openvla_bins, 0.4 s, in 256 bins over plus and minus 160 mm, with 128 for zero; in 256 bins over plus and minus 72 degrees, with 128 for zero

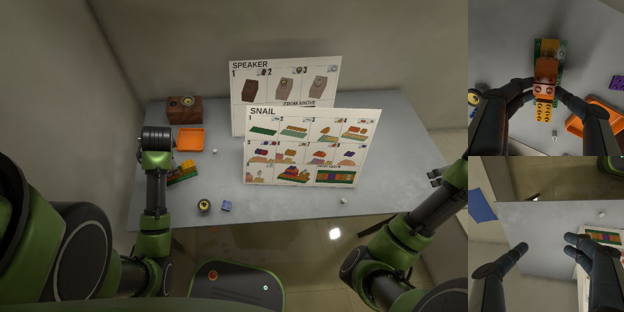R 572 56 604, 15 31 94, -98 19 10, 56, tips 0 -37 146, 12 36 147, -12 36 146. L -227 38 829, 2 60 80, -38 -74 56, 25, tips 0 18 143, 12 -24 146, -12 -23 146. Base. Head 12 59. Camera 1560, 0 -51 -86

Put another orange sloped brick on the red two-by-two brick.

128 128 128 128 128 128 114 128 128 128 128 128 128 128 128 128 128 131 133 128 128 128 19 128 128 128 128 128 128 128 128 128 128 128 128 128 128
